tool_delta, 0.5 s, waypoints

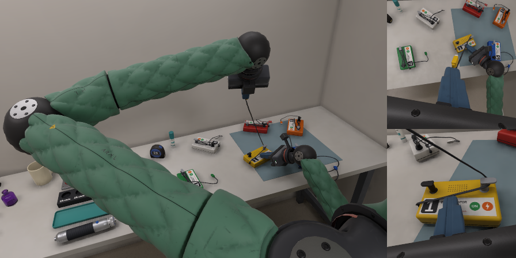R 258 801 982, -63 44 64, 71 -1 71, 0. L 132 377 765, 4 83 56, 100 0 -7, 0. Camera 845, -4 54 84, 100 8 0

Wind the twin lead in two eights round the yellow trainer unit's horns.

R493500504500498500501 L408491577501496501500
